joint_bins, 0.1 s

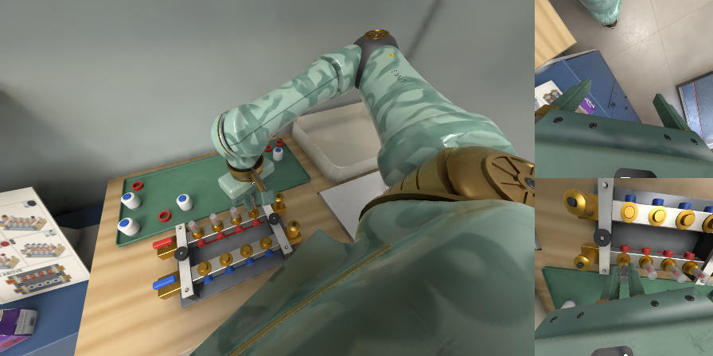R joints 105 50 -107 137 117 -96 116, 317 -186 1023, -1 -2 -100, 0 100 -2, 15. L joints 88 119 -68 137 -118 121 -173, 204 463 1123, 1 1 -100, -50 87 0, 110. Torso joints 377. Base. Head -42 50. Camera 110 -51 1409, 48 -43 -77, -67 -74 0

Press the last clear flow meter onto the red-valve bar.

126 129 128 128 126 129 127 24 128 128 128 128 128 128 128 255 128 128 128 128 128 128
